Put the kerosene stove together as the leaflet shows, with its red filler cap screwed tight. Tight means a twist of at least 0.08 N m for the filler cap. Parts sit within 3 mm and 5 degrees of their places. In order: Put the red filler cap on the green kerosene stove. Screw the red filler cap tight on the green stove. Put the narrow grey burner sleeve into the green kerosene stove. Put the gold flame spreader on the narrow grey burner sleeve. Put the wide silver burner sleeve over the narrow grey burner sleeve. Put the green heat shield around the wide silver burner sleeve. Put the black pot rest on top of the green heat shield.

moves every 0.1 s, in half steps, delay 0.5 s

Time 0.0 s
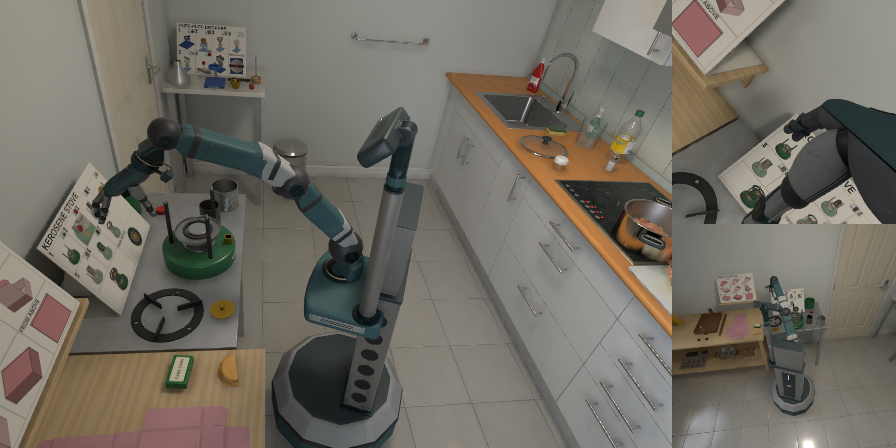C538 R392681473500600500406500465096t515488623i521606624m504606625e490672515

hold
R500496500
R500490500e500490500
R500480500e503476501
R501470502e503466501
R501462502e500464500
R500452500e492466498
R500448500e488468495
R500454500e494464497
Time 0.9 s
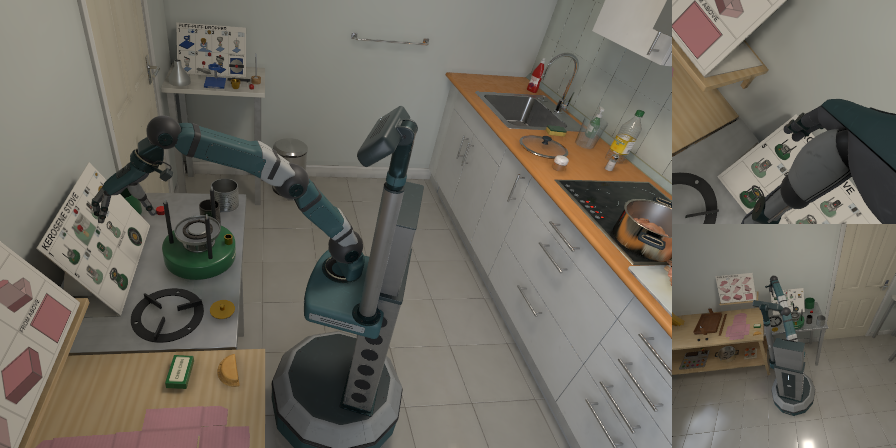C538 R392680473500600500406500465096t515488623i521606624m504606625e490672515

R498460501e500460500
R500460500e500458500
R500458500e500458500
R500458500e500458500
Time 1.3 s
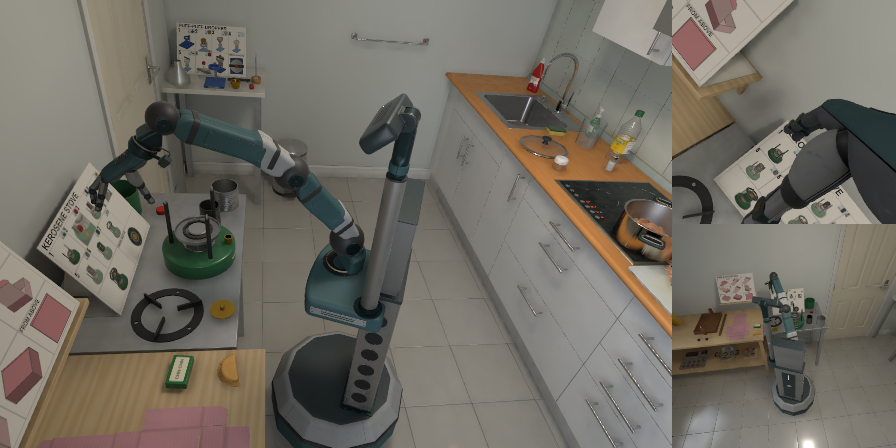C538 R392670473500600500406500465096t515488623i521606624m504606625e489665514

R500460500e503458501
R500460500e501458502
R500458500e500460500
R501460502e500458500
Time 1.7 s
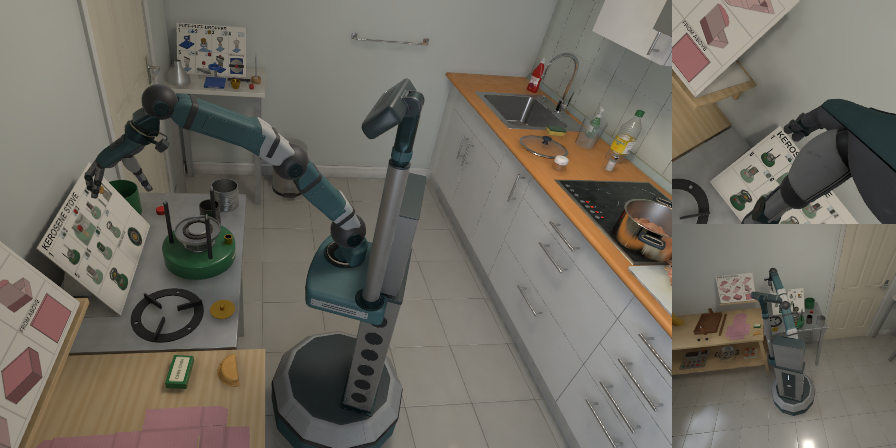C538 R392661473500600500406500465096t515488623i521606624m504606625e489656514

R501460502e500460500
R500460500e500460500
R500460500e500458500
R500462500e503456501
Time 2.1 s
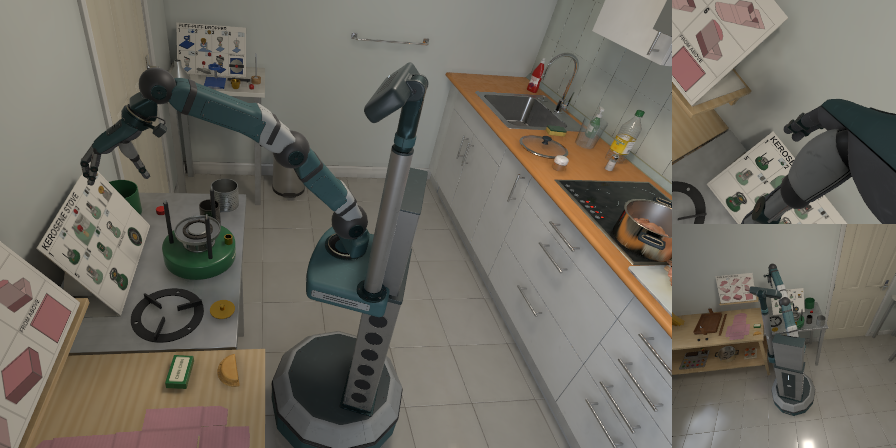C538 R392652473500600500406500465096t515488623i521606624m504606625e489647514

R500460500e500458500
R500458500e500460500
R500458500e500460500
R501458502e500460500
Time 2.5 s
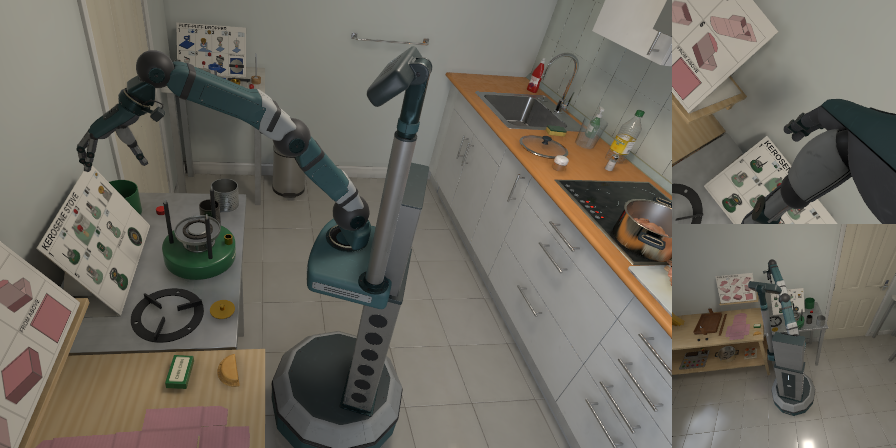C538 R392643473500600500406500465096t515488623i521606624m504606625e489638514

R501460502e500460500
R500466500e505456501
R500476500e512452505
R500486500e509470504
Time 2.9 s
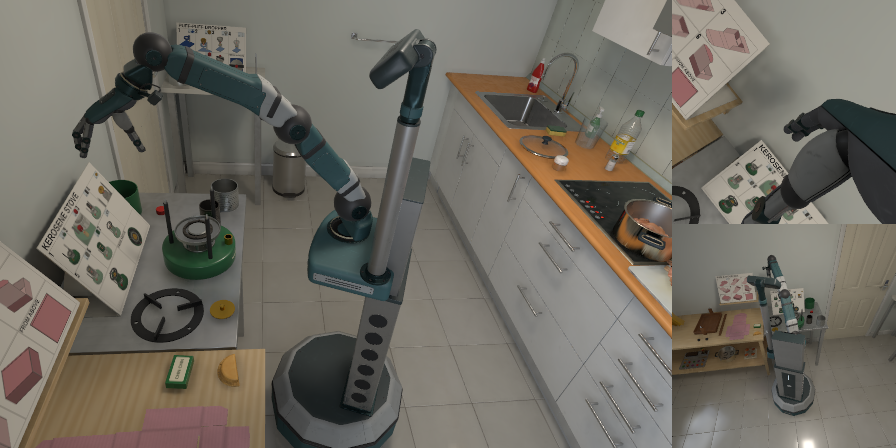C538 R392634473500600500406500465096t515488623i521606624m504606625e489629514

hold
hold
hold
hold
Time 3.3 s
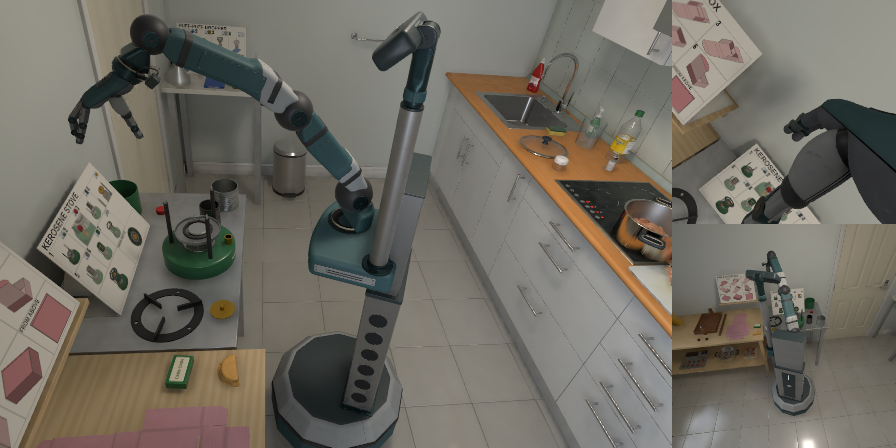C538 R392626473500600500406500465096t515488623i521606624m504606625e489620514

hold
B500500501
B500500505
B501500511
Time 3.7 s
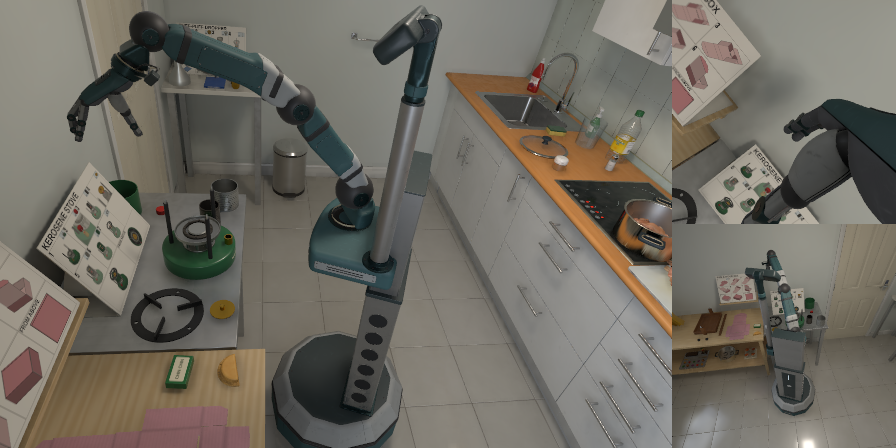C538 R392625473500600500406500465096t515488623i521606624m504606625e490616515

B501500519
B501500526
B501500532
R502498499 B502500538
B502500544
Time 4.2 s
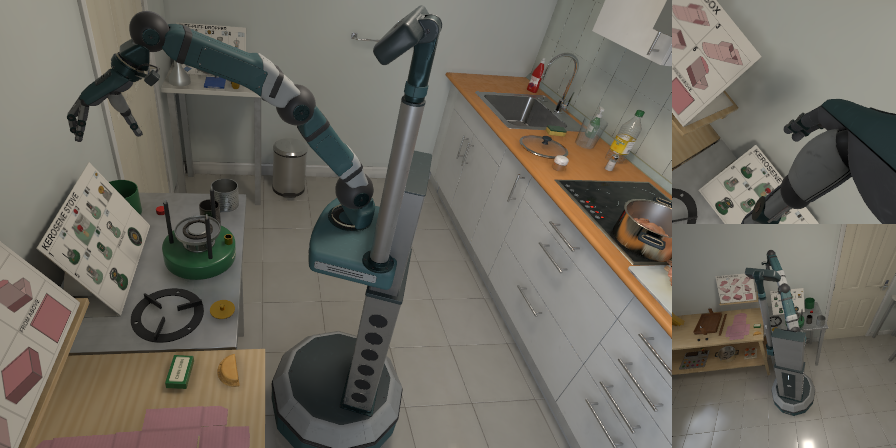C538 R392625473500600500406500465096t515488623i521606624m504606625e490616514

B502500550
R502500499 B502500555
B503500560
B503500564
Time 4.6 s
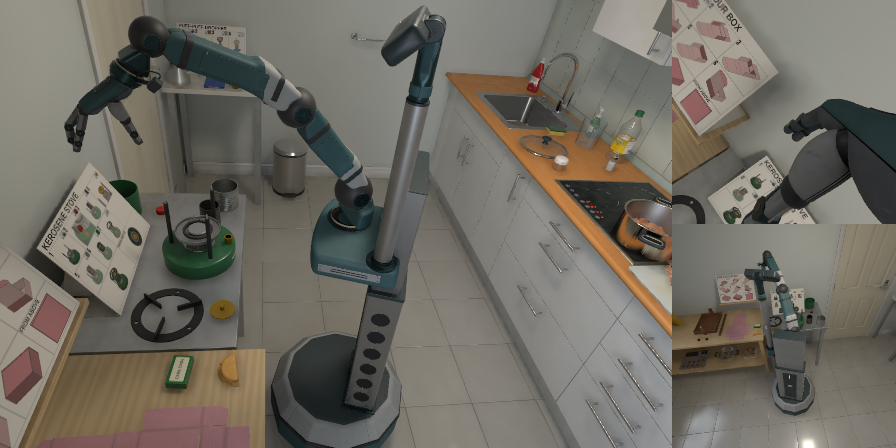C538 R396625461500600500409500458096t515488623i521606624m504606625e491616510

R500500500 B503500568
B503500572
B504500576
B504500578
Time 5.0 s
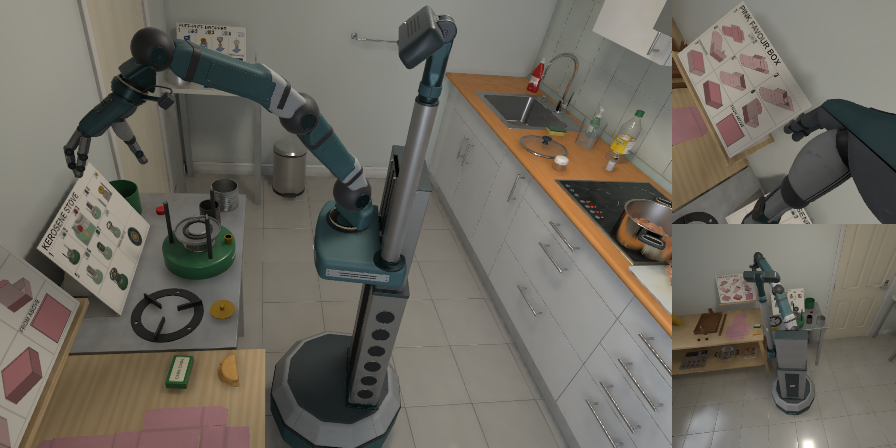C538 R407625439500600500417500445096t515488623i521606624m504606625e494616501

R500500500 B504500580
B503500582
B503500584
B504500584
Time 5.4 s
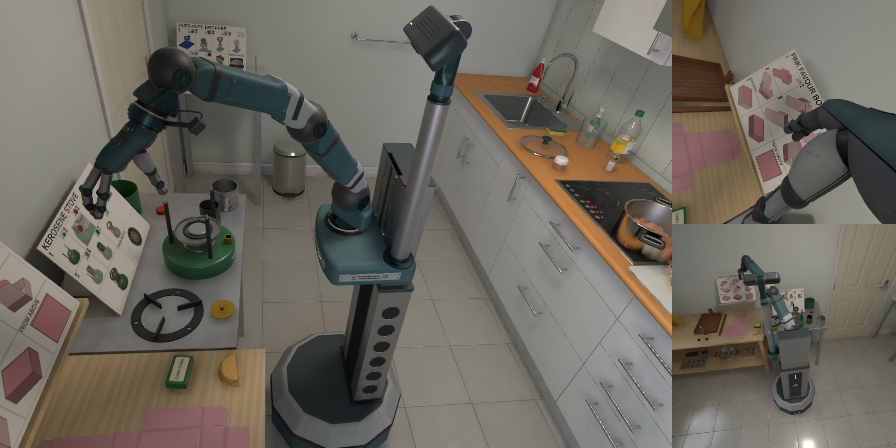C538 R428625411500600500430500429096t515488623i521606624m504606625e499616490

B504500584
B504500583
B504500582
B504500580
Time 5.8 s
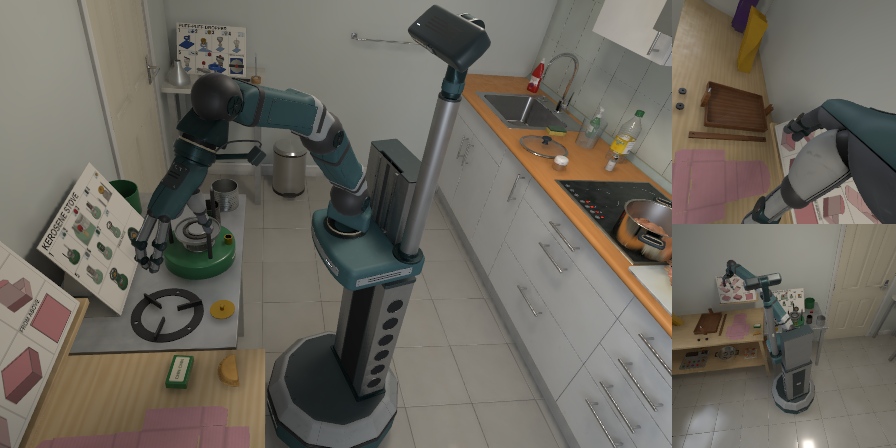C538 R458625385501600500449500414096t515488623i521606624m504606625e508616479

B504500578
B503500575
B503500572
B503500568
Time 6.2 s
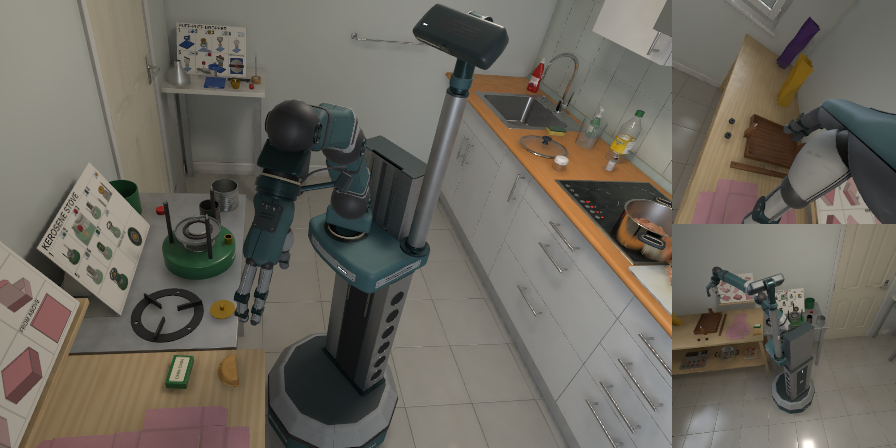C538 R496625366501600500473500404096t515488623i521606624m504606625e521616470

B503500563
B503500559
B503500554
B503500548
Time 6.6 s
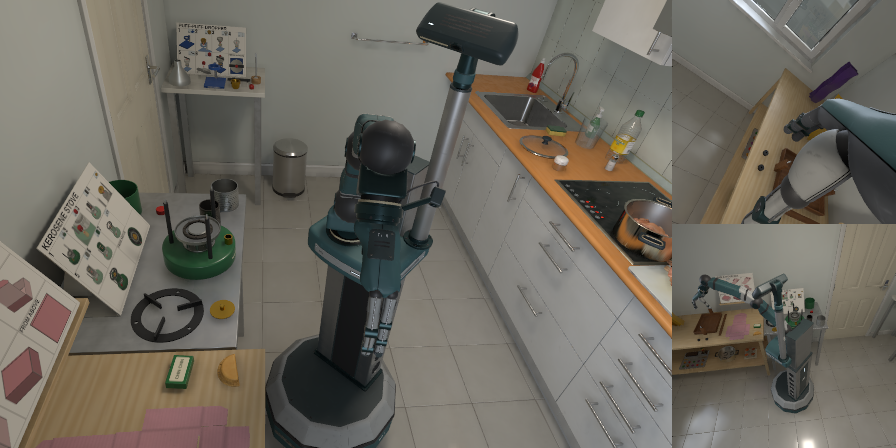C538 R535625358500600500497500400096t515488623i521606624m504606625e534616465

R497500499 B502500542
B501500536
B501500530
B502500523
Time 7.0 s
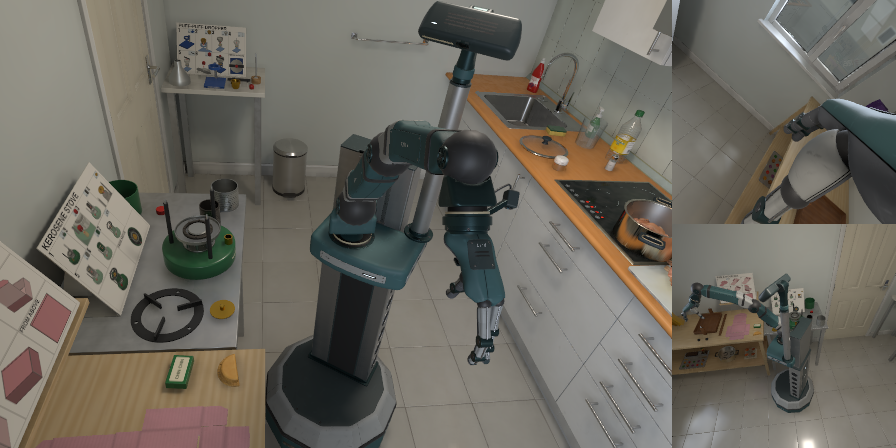C538 R568625358500600500516500401096t515488623i521606624m504606625e546616463

B501500517
R496500498 B500500510
R498498501 B500500504
B496500502
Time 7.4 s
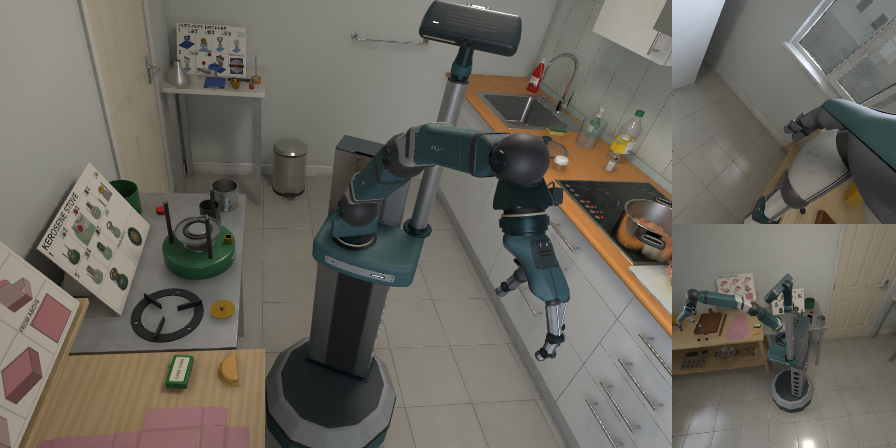C538 R589625362500600500529500404096t515488623i521606624m504606625e553616463

B488500505
B479500508
B472500511
B465500514
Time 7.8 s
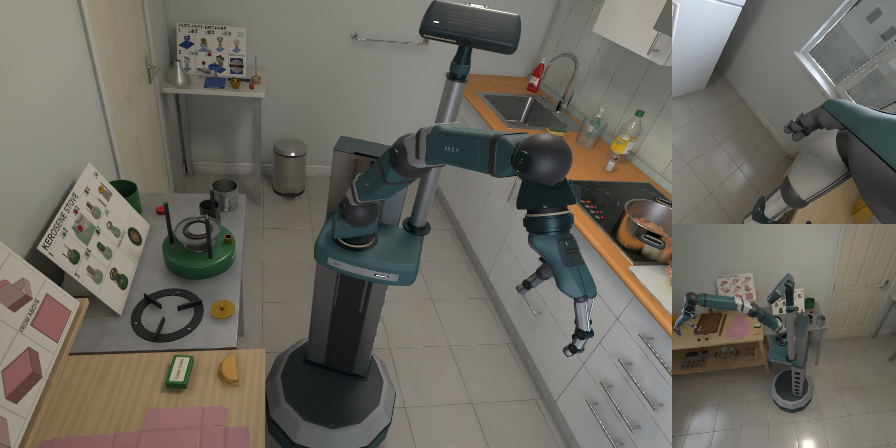C538 R598625364500600500535500406096t515488623i521606624m504606625e557616463

B458499518
B451499521
B446499522
R500498504 B441499524
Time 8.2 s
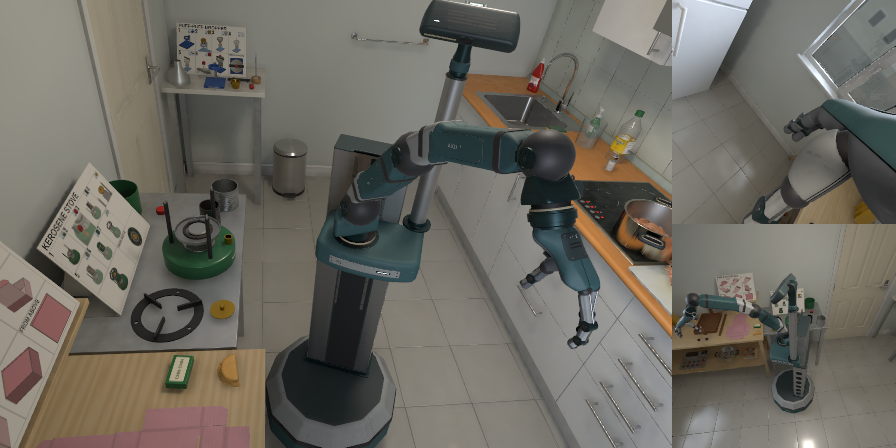C538 R602625370500600500536500407096t515488623i521606624m504606625e559616468

B437499527
B434498529
B432498531
B430498530
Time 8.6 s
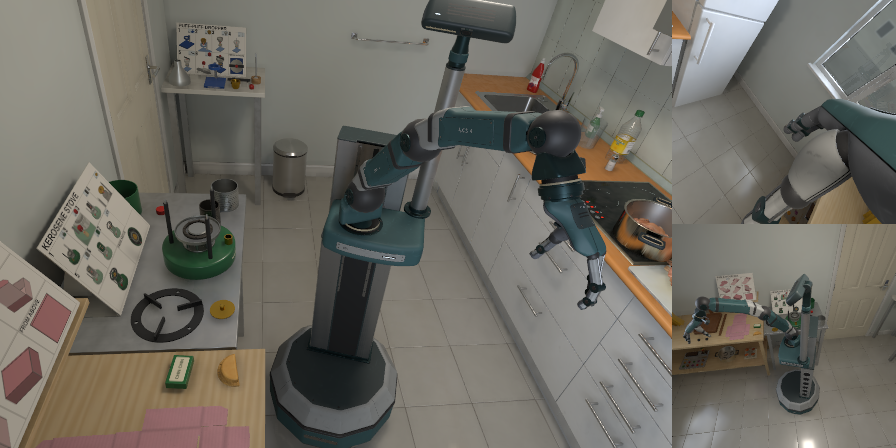C538 R614625391500600500541500409096t515488623i521606624m504606625e566616487

B430498529
B430498530
B432498529
B435498528
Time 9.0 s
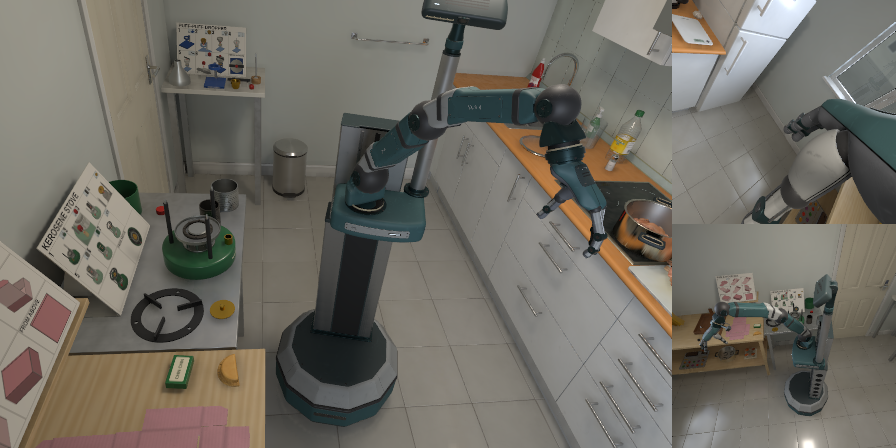C538 R630625424500600500549500413096t515488623i521606624m504606625e575616515

B438498526
B443499524
B448499522
B453499521
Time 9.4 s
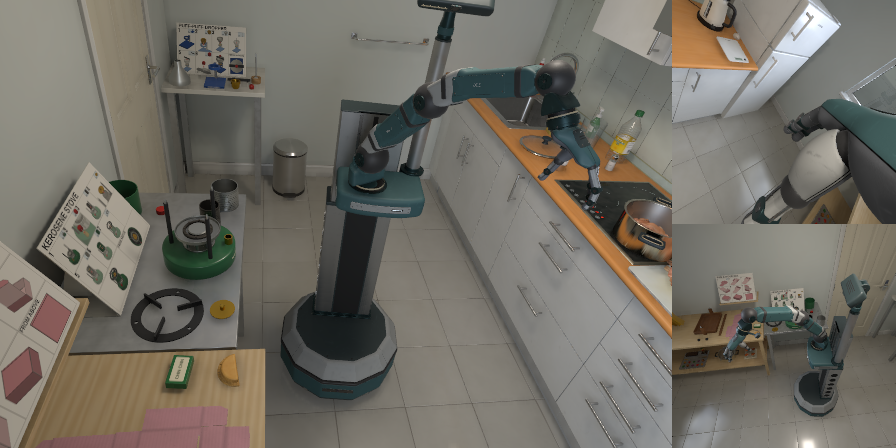C538 R645625463500600500557500418096t515488623i521606624m504606625e581616549

B460499518
R499500498 B467499514
B474499510
B482500506
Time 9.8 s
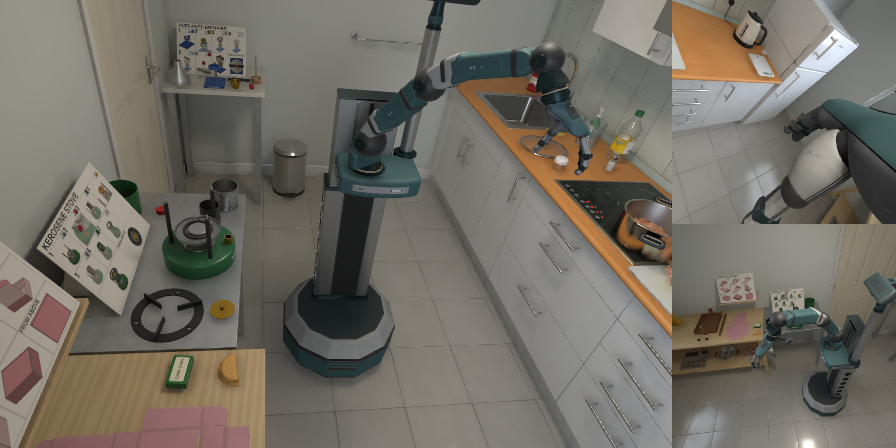C538 R656625499500600500563500423096t515488623i521606624m504606625e585616579

B491500503
hold
hold
hold
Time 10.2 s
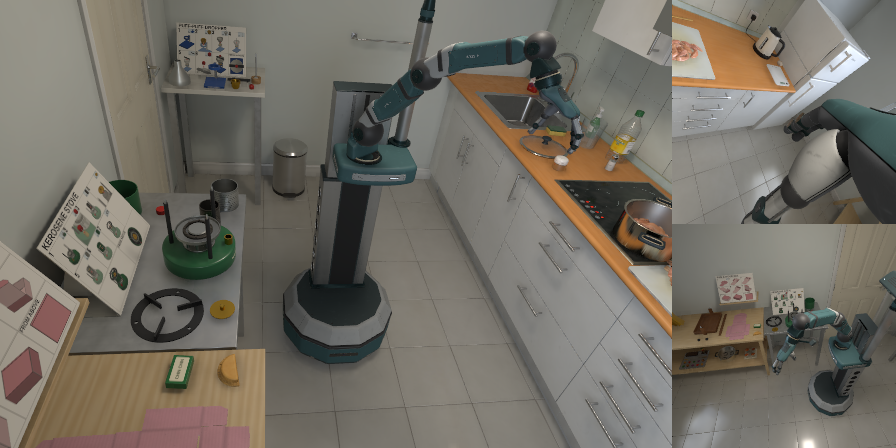C538 R661625524500600500568500426096t515488623i521606624m504606625e586616599

hold
hold
R499500498
hold
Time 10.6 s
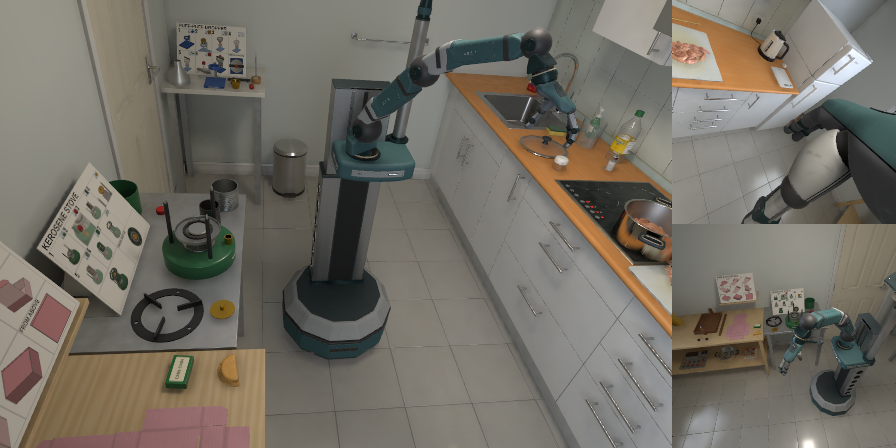C538 R661625529500600500568500427096t515488623i521606624m504606625e585616604

hold
hold
Ri499500500m500495500
Ri497500500m500471496
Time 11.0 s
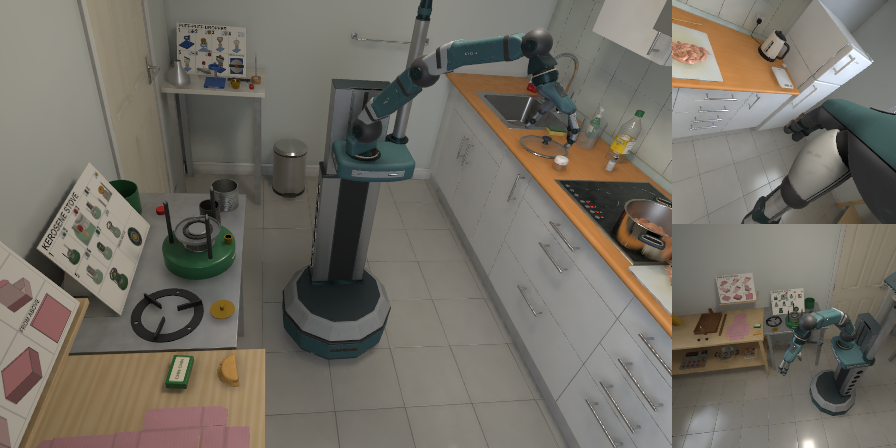C538 R662625529500600500568500427096t515488623i521606624m504606625e586616604

Ri495500500m501446477
Ri495500500m502446460
Rm502467454
Rm501488469
Rm500499488
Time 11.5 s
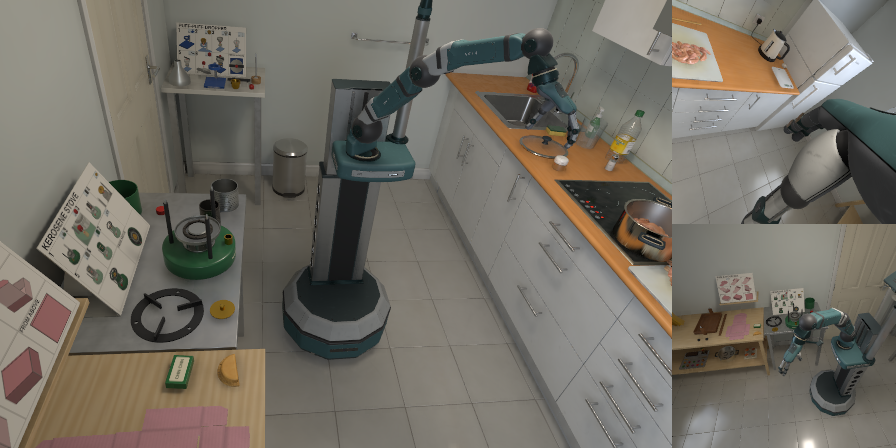C538 R662625529500600500569500427096t515488623i521606624m504605625e586616604

Rm500499496
hold
hold
hold
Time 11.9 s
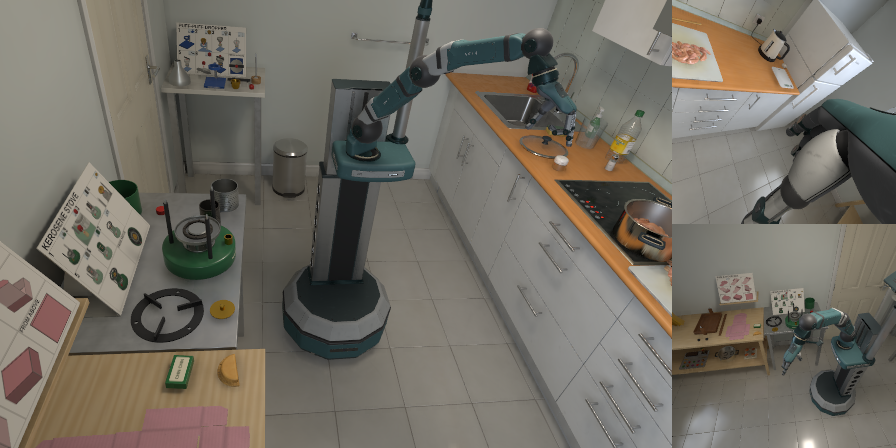C538 R662625529500600500568500427072t515488623i516605624m506546588e586616604

R491504492500502500500t500502501i500496501
R479508480500504500500t500512502i500483502
R461514460498508501500t500512501
R443522445498510501500t500513501i500487501
R424528433498514504500i500490500
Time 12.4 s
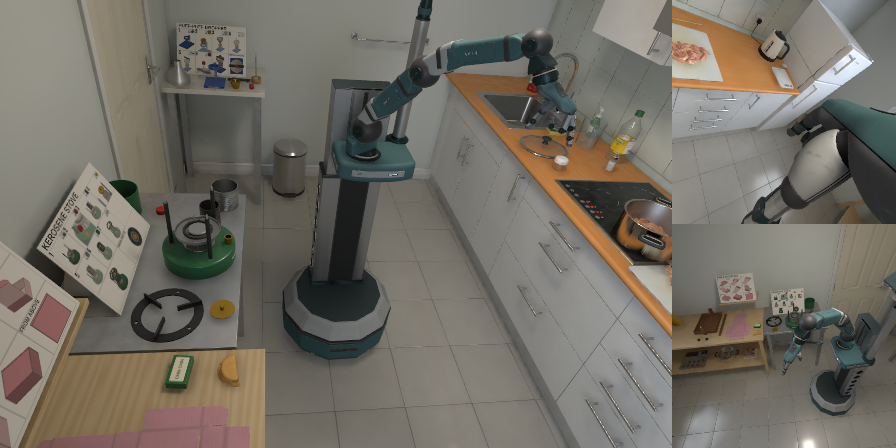C538 R662625529500600500568500427072t515488623i515605624m506543574e586616604

R410532425498516504500i500497500
R402534425498516504500t500502498i500498499
R399534429498516504500t500507499i500497500
R395532434498516504500t500499500i500499500
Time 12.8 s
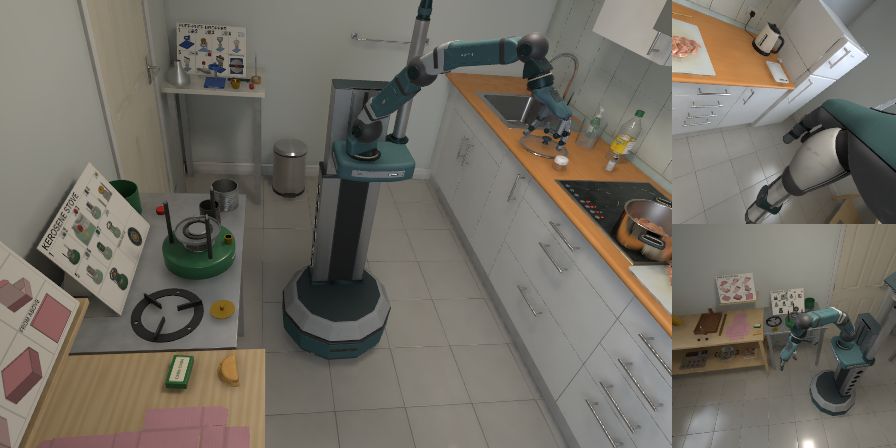C538 R656627523500600500565500424055t515497624i515590626m506543574e583615603

R391534436498516504500t500508500i500489499m500500499
R390534441498518504500t500504500i500499500m500501500
R387532445498518504500t500503500m500500501
R384532451498516504500t500502499m500500501
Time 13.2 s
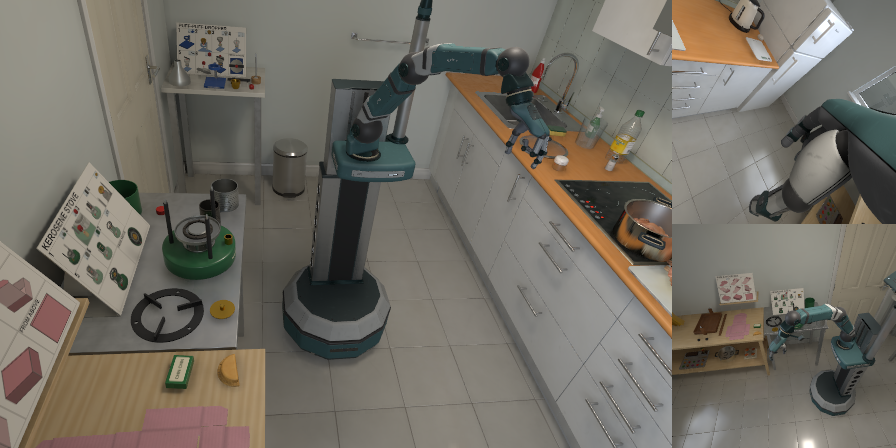C538 R637635507497600499556500417044t515504625i515585625m506543574e577614601

R383534457498516504500t500501500
R380534460498516504500t500502500
R381534465498516504500
R379534470498516504500
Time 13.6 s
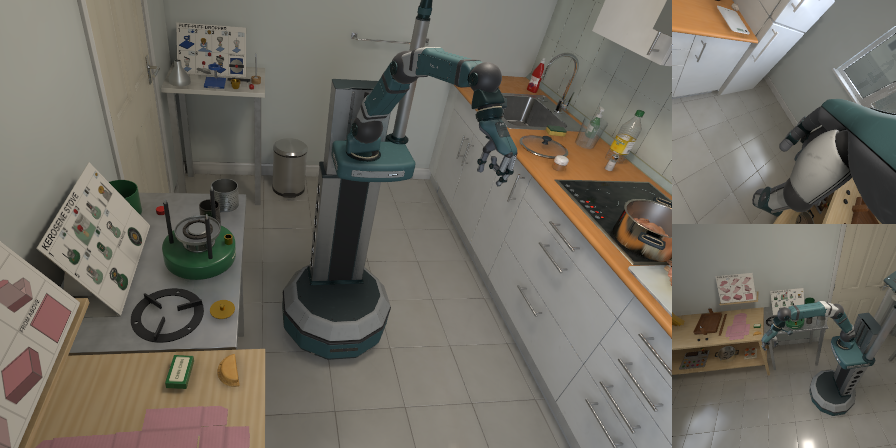C538 R614642494495600498545501410035t515511625i515579625m506544574e569613599

R377532474499516505500
R375532480500516504500
R375534484499516503500
R377534490498516504500
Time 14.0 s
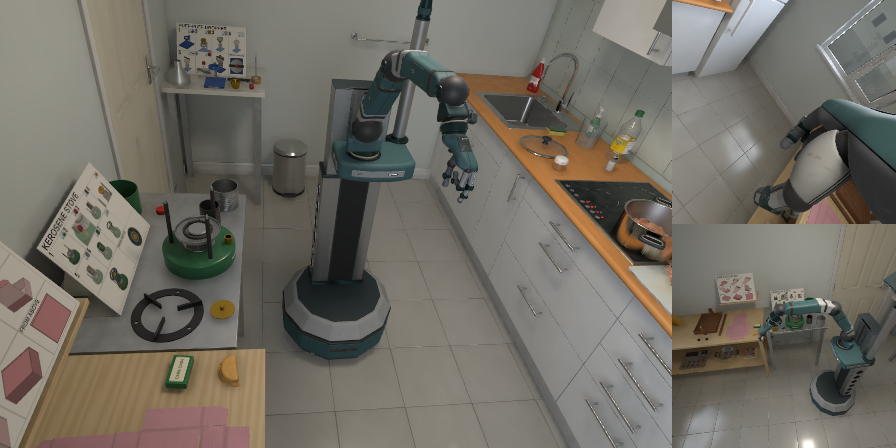C538 R589650484492600497533500406035t515512625i515582626m506544575e562612597

R376532497498516504500
R374532501500516504500
R374532506500516504500
R377532511500516504500
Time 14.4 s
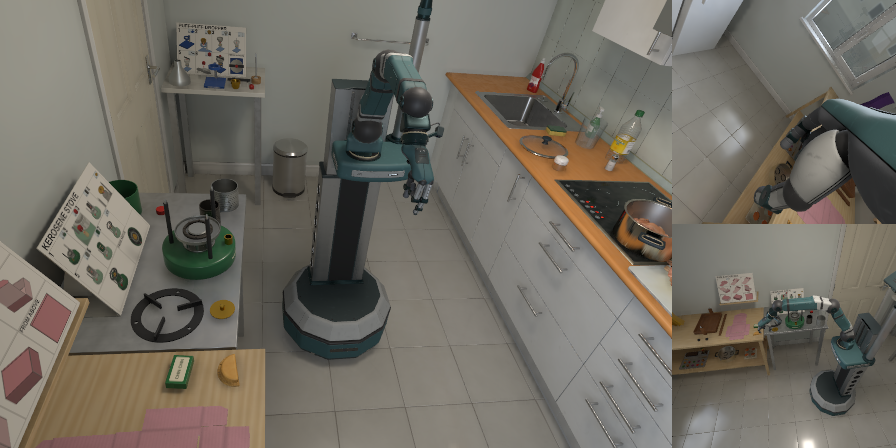C538 R563657479489599498521500402035t515512625i515582626m506544575e555613596

R376532516500516504500
R376532521500516504500
R379534526500516504500
R380534532500516504500
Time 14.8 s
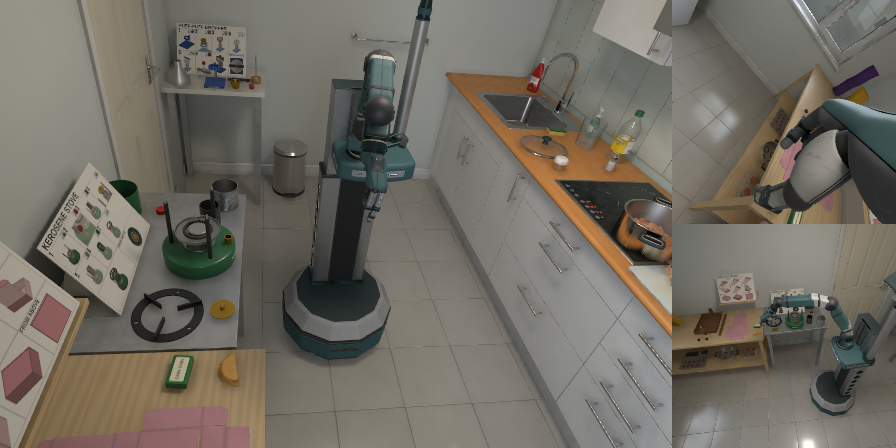C538 R537665478486599499508500400035t515512625i515582626m506544575e548613595

R380532537500516504500
R382532540500518504500
R384534544500516504500
R386532550500516504500
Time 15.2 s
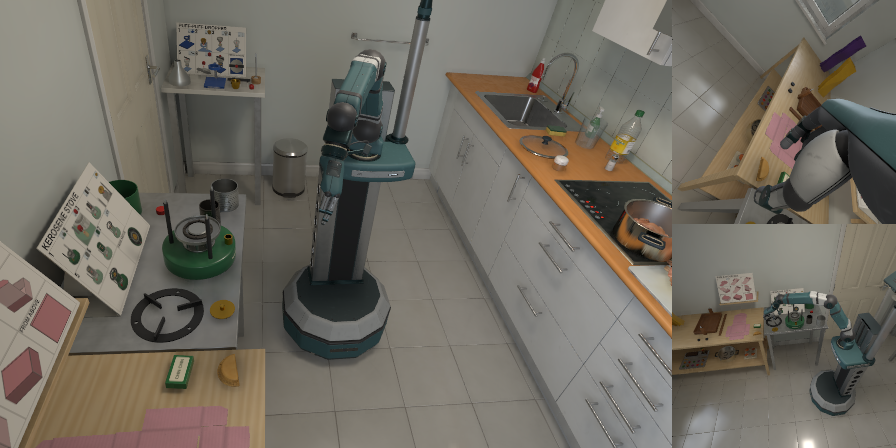C538 R511672481483599501496501400035t515512625i515582626m506544575e541614595

R387532556500516504500
R389534559500516504500
R393532562500516504500
R396532567500516504500
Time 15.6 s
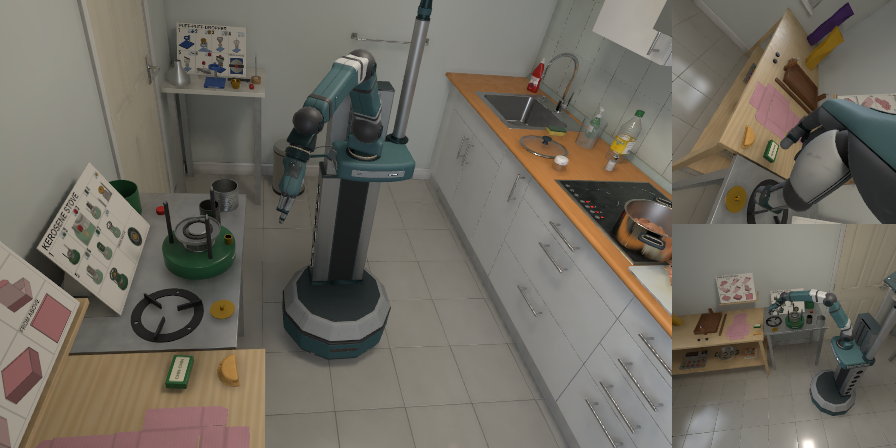C538 R485679489481598504483500401035t515512625i515582626m506544575e533615596

R399532572502516503500
R401532576502516503500
R405532580502516503500
R409532582502516503500
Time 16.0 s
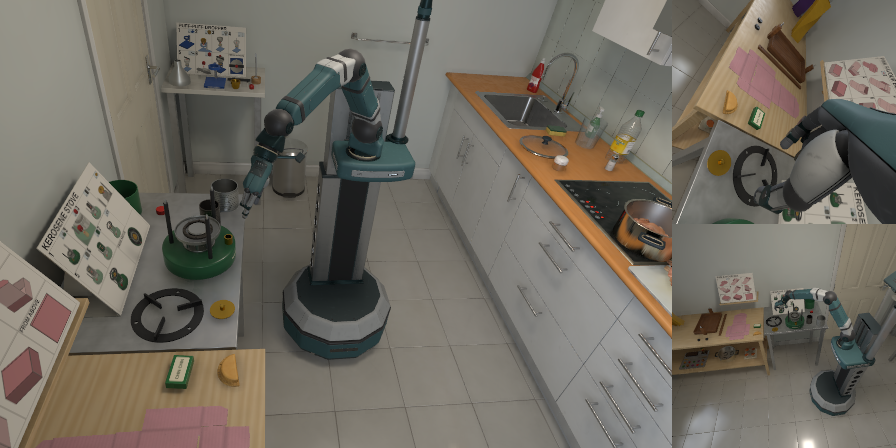C538 R461687501479597506471500404035t515512625i515582626m506544575e526616598

R412532588502516503500
R414532591500516504500
R418532594500516504500
R422532598502516503500
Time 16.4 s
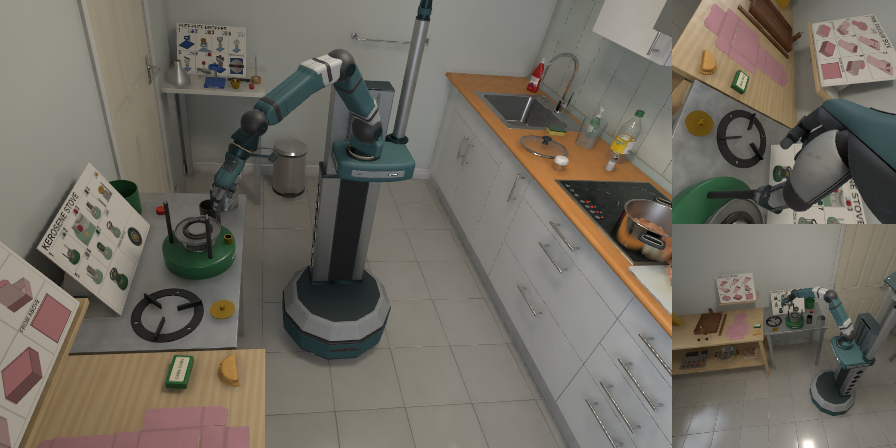C538 R439694516477597510459500409035t515512625i515582626m506544575e518618601

R426532600502516503500
R430532603502516503500
R434532605502516503500
R436534606504516502500
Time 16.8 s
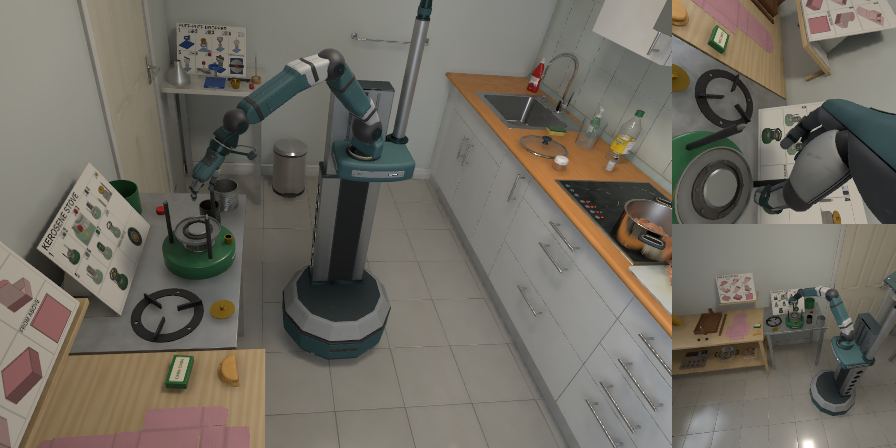C538 R421701535476596514448500415035t515512625i515582626m506544575e511619605

R438538605504516502500
R437544603502516503500
R437554599502516503500
R434564586502514503500
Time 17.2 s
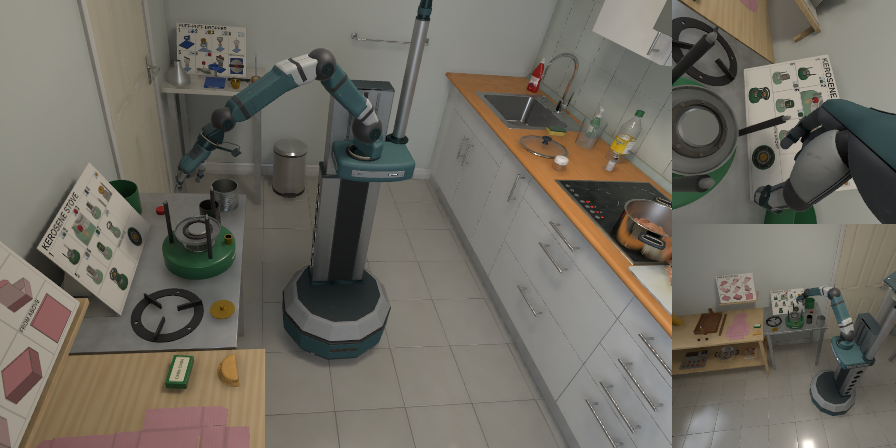C538 R405708556476595518438500422035t515512625i515582626m506544575e504622611

R432574571503512501500
R429586553503508501500
R427592533502506503500
R434586513
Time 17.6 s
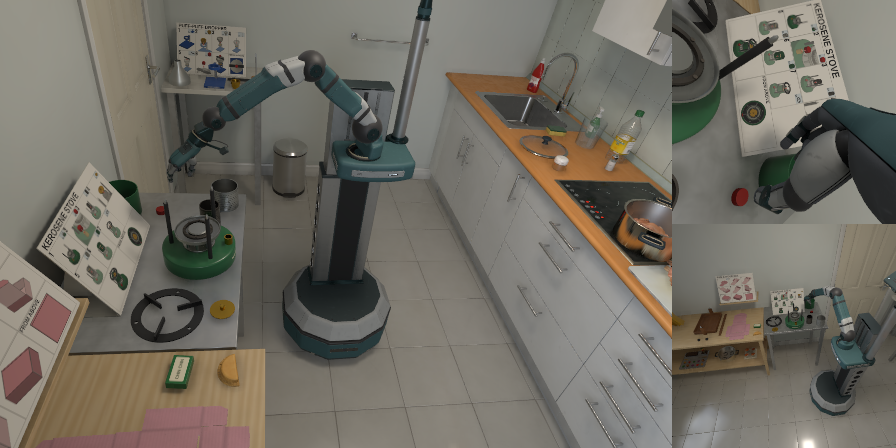C538 R391717578477595523429500430035t515512625i515582626m506544575e496626617

R445574497
R461554492
R475532493
R491514496
